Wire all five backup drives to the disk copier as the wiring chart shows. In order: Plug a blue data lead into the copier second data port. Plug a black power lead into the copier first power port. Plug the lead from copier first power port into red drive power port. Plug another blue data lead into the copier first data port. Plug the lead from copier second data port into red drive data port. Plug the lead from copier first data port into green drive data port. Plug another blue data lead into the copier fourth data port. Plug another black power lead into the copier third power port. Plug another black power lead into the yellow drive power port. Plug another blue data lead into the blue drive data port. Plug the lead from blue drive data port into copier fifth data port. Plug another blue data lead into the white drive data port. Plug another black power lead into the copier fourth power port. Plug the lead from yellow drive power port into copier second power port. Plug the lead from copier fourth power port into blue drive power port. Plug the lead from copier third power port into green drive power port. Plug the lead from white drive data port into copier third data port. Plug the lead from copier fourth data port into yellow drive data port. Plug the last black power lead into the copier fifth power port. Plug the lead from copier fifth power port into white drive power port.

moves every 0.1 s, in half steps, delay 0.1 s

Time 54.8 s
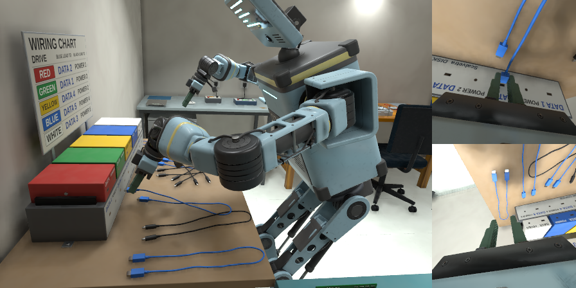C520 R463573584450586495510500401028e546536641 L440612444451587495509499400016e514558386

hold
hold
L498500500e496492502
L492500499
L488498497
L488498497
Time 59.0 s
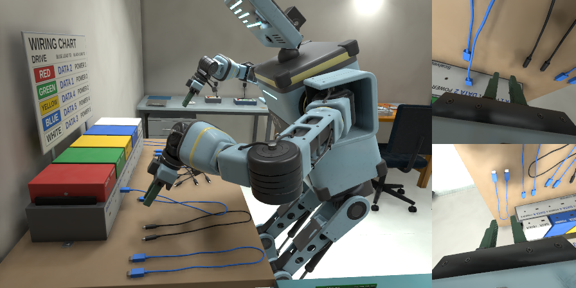C520 R463573584450586495510500401028e546537641 L457611424452587490519500402023e529555370

L531532449500494498500e545502472
L505532472
L491526491500498500500
hold
hold
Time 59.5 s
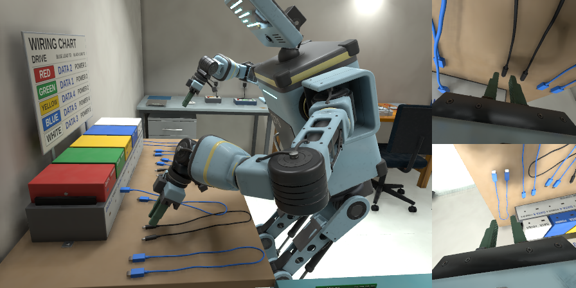C520 R463573584450587495510500401028e546536641 L461618414453587488523500403023e538556364

hold
hold
hold
L498502500
L498506498498500500500
L498510498
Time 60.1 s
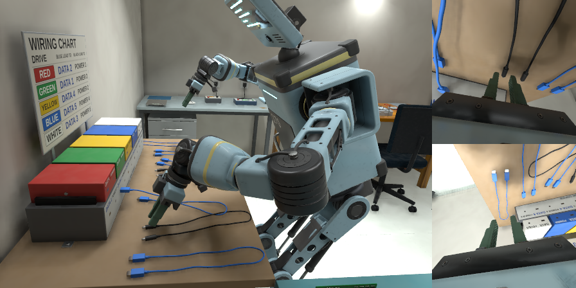C520 R463573584450586495510500401028e546536641 L461618414453587488523500403023e538557364

L496510500
L496510500
L498510498
L498510498
L498512500
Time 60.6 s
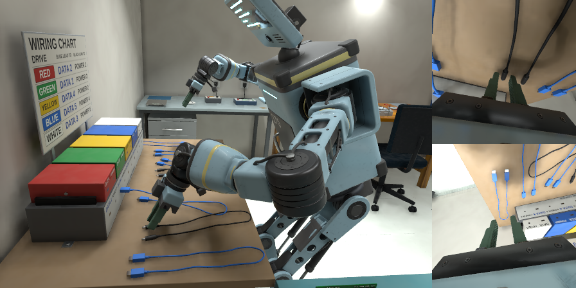C520 R463573584450586495510500401028e546536641 L461621414453587488523499403023e537558365

L498512500
L500510500
L500510500
L500500500
hold
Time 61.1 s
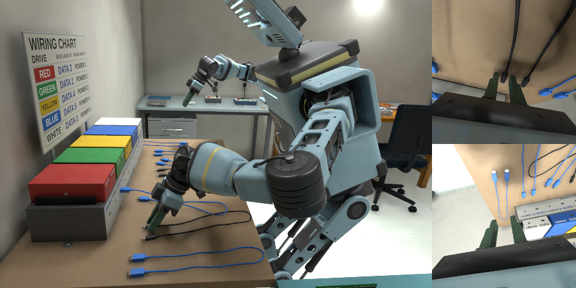C520 R464573584450586495510500401028e546536641 L460623414452587488523499403023e537559365

hold
hold
hold
hold
L500500500500500500477
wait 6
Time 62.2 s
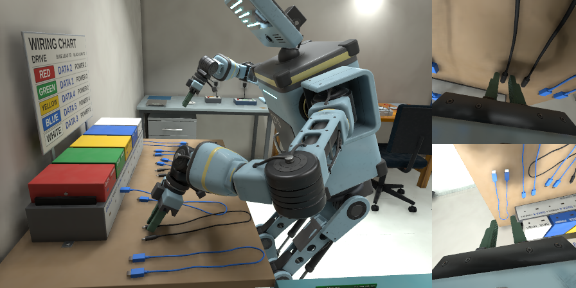C520 R463573584450586495510500401028e546536641 L460623414453587488523499403013e537559365

hold
hold
L508488501
L516470504
L508456517500502500500
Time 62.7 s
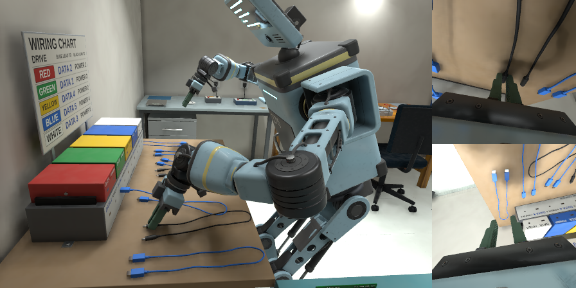C520 R463573584450587495510500401028e546536641 L461622414453587488523499403010e538559365

L491450529500506500500
L459460544500510500500
L433478552500514500500
L425490549500514500500e439498544
L432496537500510500500e450496541
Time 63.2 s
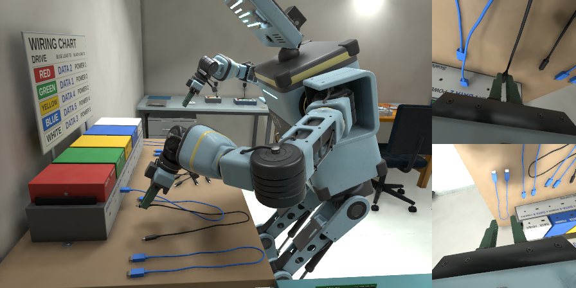C520 R463573584450587495510500401028e546536641 L452611424452587492515499401010e530557369

L446500521500506502500
L457502508
L476504500500502500500
hold
L500500500
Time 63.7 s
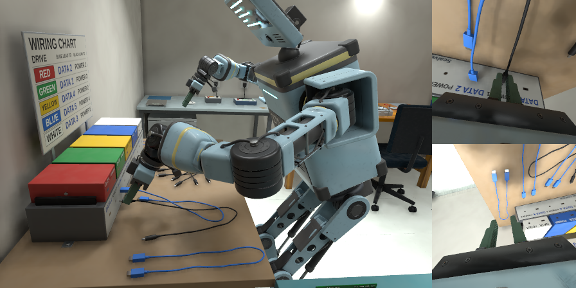C520 R463573584450587495510500401028e546536641 L441612428452587494511499401010e521557377

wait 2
L498500500
L494500501
L490500501
L490500499
L490500499
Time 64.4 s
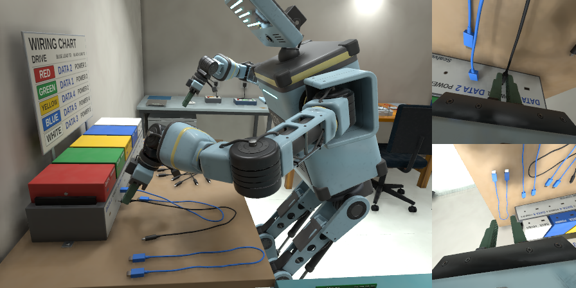C520 R463573584450586495510500401028e546536641 L440612428451587494510499401010e521557378

L490500499
L490500499
L488500499
L484500498
L482500498
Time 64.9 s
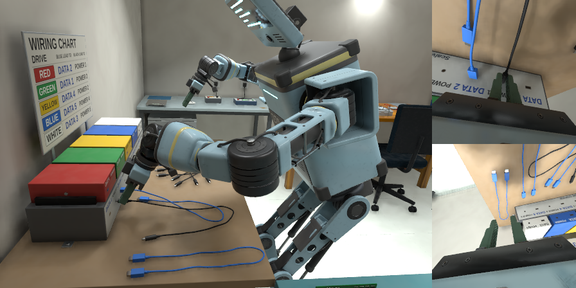C520 R464573584450586495510500401028e546536641 L438612428452588494511499401010e520557379

L480500498
L476500498
L474500497
L472500497
L474500499
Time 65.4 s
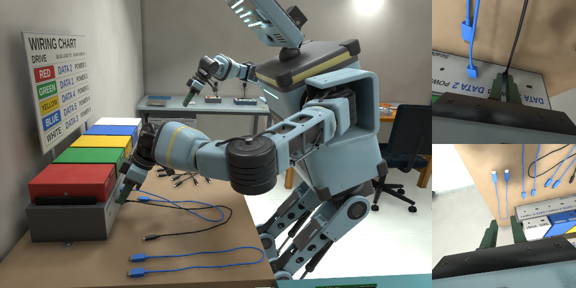C520 R464573584450586495510500401028e546536641 L436612428453588493511498401010e519557380

L496502500500500500500
L496500500500500504500
hold
hold
hold
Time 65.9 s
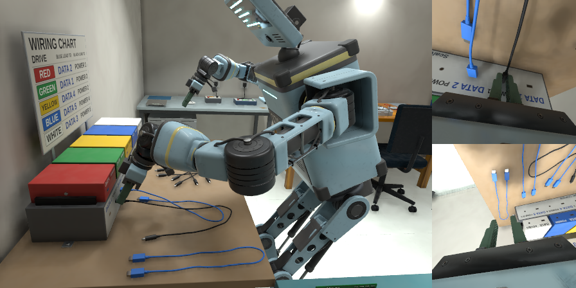C520 R463573584450586495510500401028e546536641 L436612428453588493511498401010e519557380

hold
L498500502501500506500
L502500502
hold
hold
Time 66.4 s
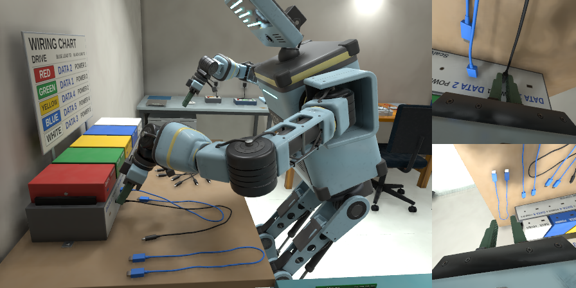C520 R463573584450586495510500401028e546536641 L436612428451587493511499401010e519557379

hold
L502500502500500500513
hold
hold
hold
L506494499
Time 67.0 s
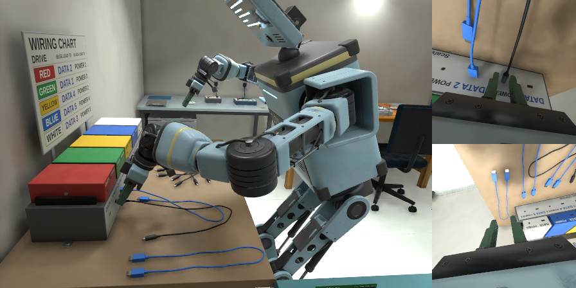C520 R464573584450586495510500401028e546536641 L436612428451587493511499401023e519557379

L516480500
L533474491500498500500
L551478475500492500500
L563490456500486498500
L568506443500484498500
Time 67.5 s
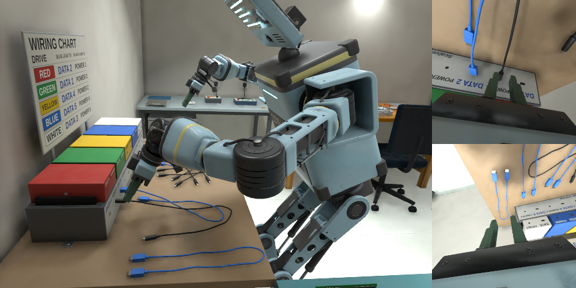C520 R463573584450586495510500401028e546536641 L442608427451587493512499401023e524556375

L569516437500482500500e561496454
L569518437500480500500e565490454
L563524438500482500500
L550532443500484498500
L528536457500488498500
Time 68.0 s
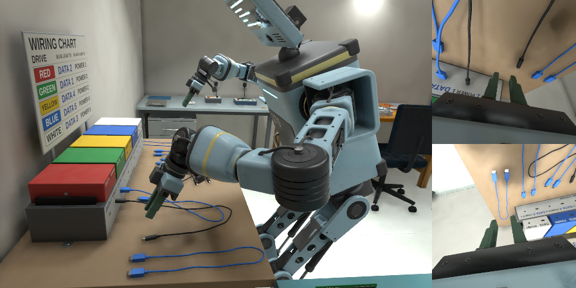C520 R464573584450586495510500401028e546536641 L462611409453587484530499405023e540554363

L502534476
L491526491
hold
L498502500
hold
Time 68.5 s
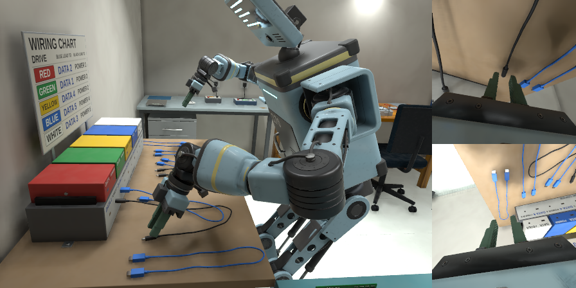C520 R463573584450587495510500401028e546536641 L464618403455587482535499406023e544556361

hold
hold
L498506500
L496514498500498502500
L496520498
L496520500
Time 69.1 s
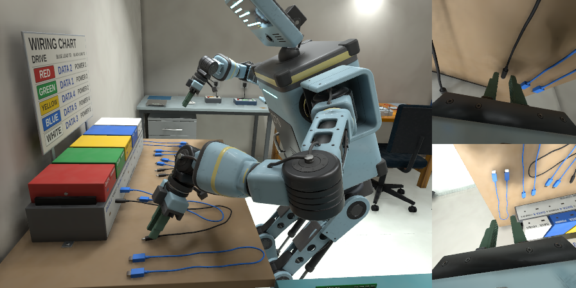C520 R463573584450586495510500401028e546536641 L464620403454587481535499406023e544557361

L496514500
L498508500
L500504500
L500502500
L500502500500500500477
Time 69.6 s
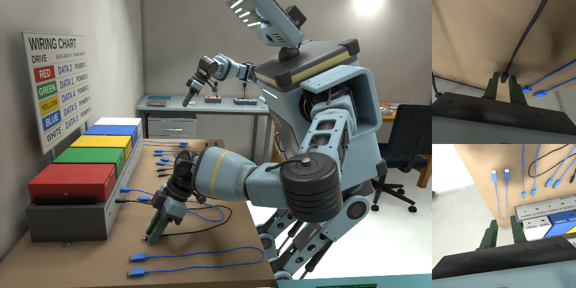C520 R463573584450586495510500401028e546536641 L463623403454587482535499406023e543558362

hold
L500502498
hold
L502500498
L508488501
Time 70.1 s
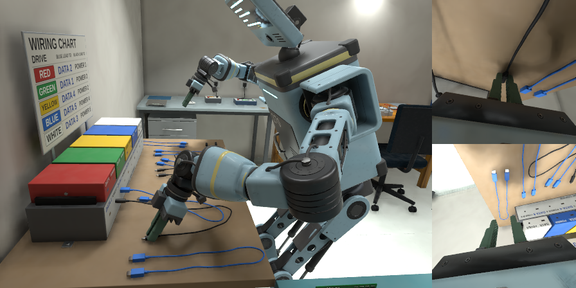C520 R464573584450586495510500401028e546536641 L463623403454587482535499406011e543558362

L516470506
L519450514500502500500
L516438524500504500500e499474494
L490438537500510500500e475478508
L463444553500516500500e454488521
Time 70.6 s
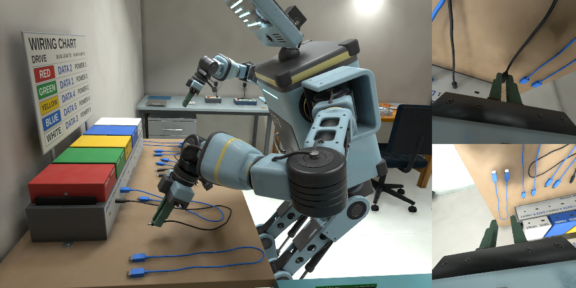C520 R464573584450586495510500401028e546536641 L466611406453587483533499406011e545555360

L448448559500518498500e443488528
L446450561500518500500
L446450559500518500500
L446452557500518500500
L447462547500516500500
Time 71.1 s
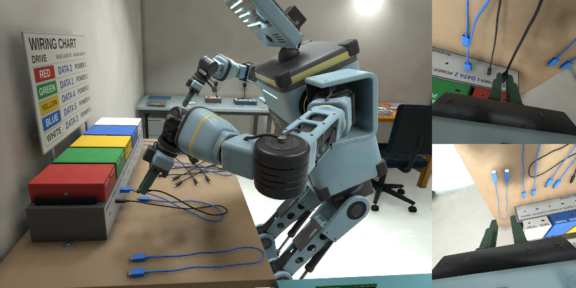C520 R463573584450586495510500401028e546536641 L452598422452587491517499401011e530551368

L450476533500512502500
L458490516
L467500505502502500500
L482502500
hold
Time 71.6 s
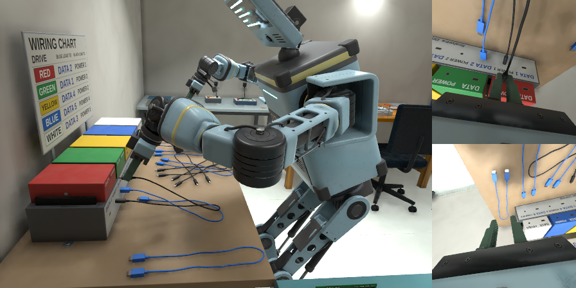C520 R463573584450586495510500401028e546536641 L441594428451587495510499400011e521550375

hold
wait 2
L498500500
L492500499
L490500499
L490500497
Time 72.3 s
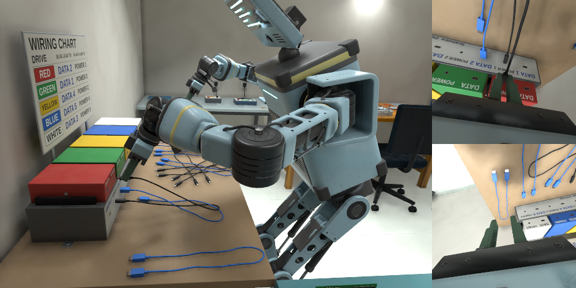C520 R463573584450586495510500401028e546536641 L440594428451587495510499400011e521550376

L490500499
L488500499
L488500499
L488500499
L488500499
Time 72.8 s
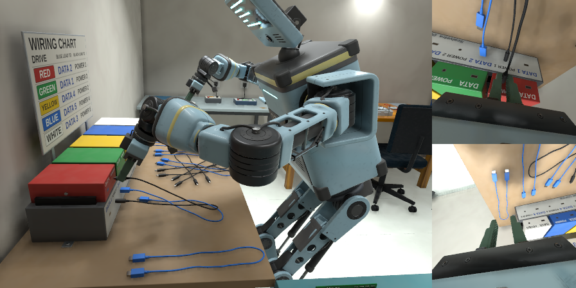C520 R464573584450586495510500401028e546536641 L437594428452587495510499400011e520550377

L484500498e493492505
L482500498
L480500498
L482500498
L478500498
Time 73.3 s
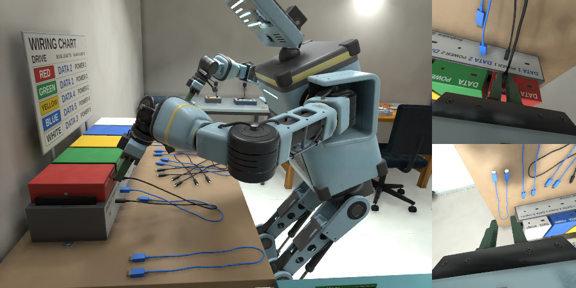C520 R464573584450586495510500401028e546536641 L436594428452588495510499400011e518549378

L476500498
L496504500500500500500
L494502499500500504500
hold
hold
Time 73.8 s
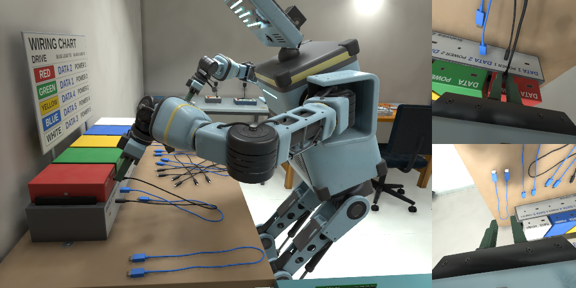C520 R463573584450586495510500401028e546536641 L436594428453588494510499400011e518549378

hold
hold
L498498500500500504500
L502498500
hold
L502498500
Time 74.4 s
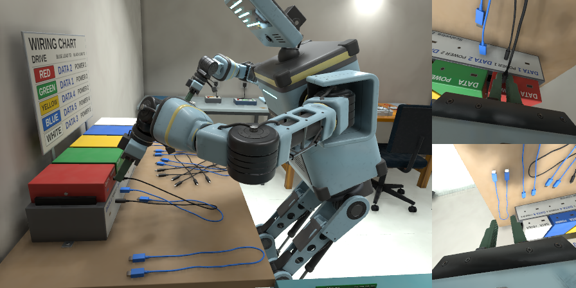C520 R463573584450587495510500401028e546536641 L436594428451587494510499400011e519550378

hold
hold
L502498500500500500512
hold
hold
hold
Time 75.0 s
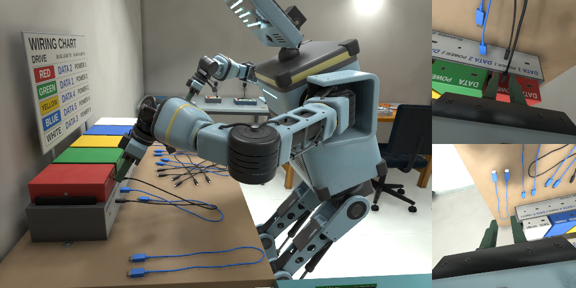C520 R464573584450586495510500401028e546536641 L436594428451587494510499400023e519550378

L506494501
L518480502
L532474485500500500505
L543482456500496500500
L545508434500494500500
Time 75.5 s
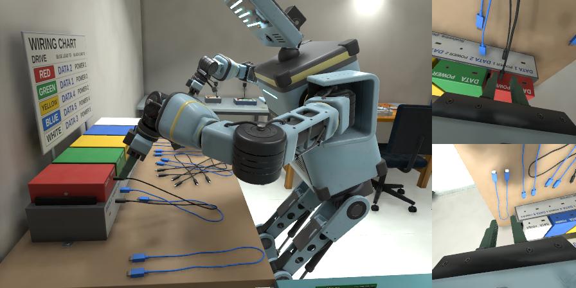C520 R463573584450586495510500401028e546536641 L441590425451587494510499401028e521548375

L540538426500494500500
L534554423500494500500e561510458
L532560421500494500500e560504462
L534562423500494500500e562508466
L534562423500494500500
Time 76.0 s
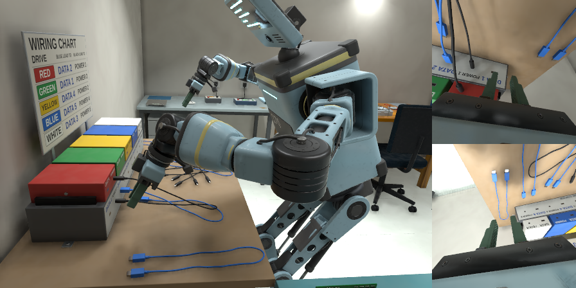C520 R463573584450586495510500401028e546536641 L452601405451587491516499401028e537550363

L532562425500492500500
L529558427500492500500
L526550438
L521536456498498500500
L513520473498498500500
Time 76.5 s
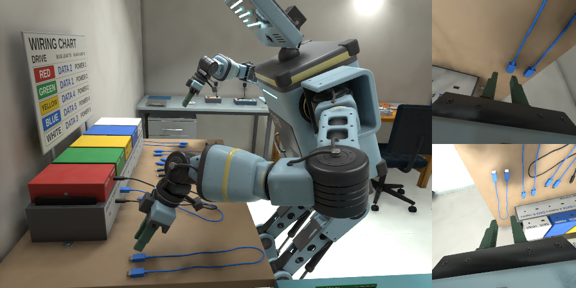C520 R463573584450586495510500401028e546536641 L460616386452587489521499402028e552552357

L505508490500498500500
L500502498
hold
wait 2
L500508502500504500500
L500514504500508500500
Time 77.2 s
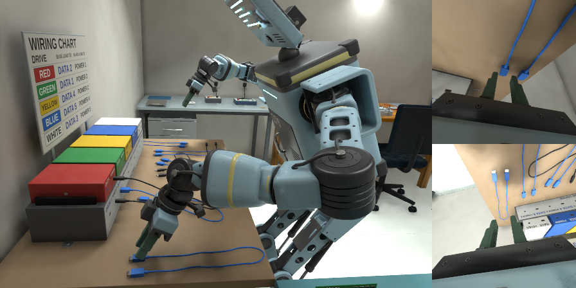C520 R463573584450586495510500401028e546536641 L461618384452587488522499402028e554552356

L498520502
L496520500
L498516500
L498508500
L498504500
